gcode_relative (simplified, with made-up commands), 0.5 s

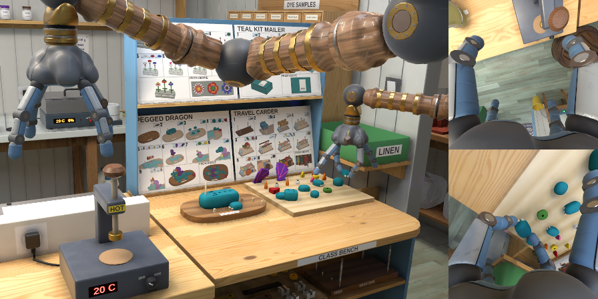R 453 -639 969, 1 0 -100, 85 -53 1, 40, tips 0 -30 179, 136 0 165, 0 30 178, -138 0 164. L 675 449 1257, 0 0 -100, 0 -100 0, 195, tips 0 110 179, 110 0 179, 0 -110 179, -110 0 179. Base. Camera -66 1056 1490, 51 -82 -26, -84 -54 4

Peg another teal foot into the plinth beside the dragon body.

T1 G91 G1 X72.5 Y82.2 Z18.7 A-0.2 B0.2 C-14.0 S36.6
T1 M100 (thumb) 0.0 1.0 -0.6
T2 G91 G1 X0.4 Y0.0 Z-0.2
